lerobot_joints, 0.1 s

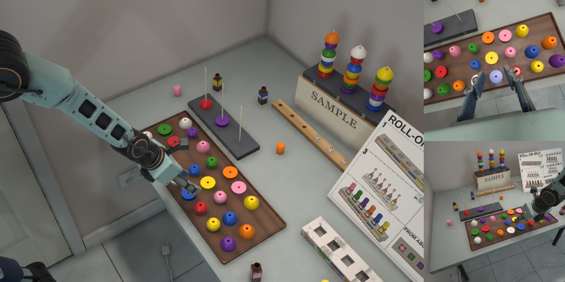R joints 16 38 5 115 -27 -2 18, 595 -98 73, 49 -3 -87, -6 -100 0, 53. Torso joints 374. Camera 197 -749 1091, 39 53 -75, 80 -60 -1
{"j1.pos": 16.1, "j2.pos": 37.8, "j3.pos": 5.3, "j4.pos": 115.2, "j5.pos": -26.9, "j6.pos": -2.3, "j7.pos": 17.9, "grip.pos": 38, "t1.pos": 373.7}

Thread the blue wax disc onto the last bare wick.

{"j1.pos": 15.4, "j2.pos": 38.4, "j3.pos": 4.7, "j4.pos": 115.0, "j5.pos": -26.7, "j6.pos": -2.8, "j7.pos": 18.0, "grip.pos": 38, "t1.pos": 373.7}
